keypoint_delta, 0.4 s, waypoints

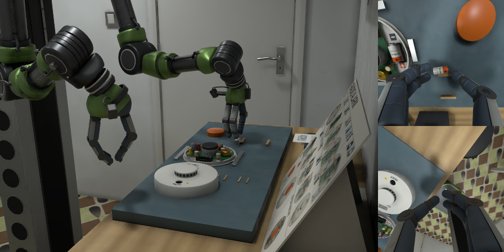R -170 299 812, 0 100 0, -94 0 -35, 5, tips 0 -11 146, 12 10 147, -12 10 146. L 135 367 1180, -1 100 -6, 50 6 86, 39, tips 0 28 146, 12 -27 146, -12 -27 147. Base. Camera 431, -1 28 96, 100 3 0

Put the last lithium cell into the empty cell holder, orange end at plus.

R500500500495499499503499502t500501499i500500500m500501501 L500518500502500504498500496t500500501i500500500m500499500 B500500500
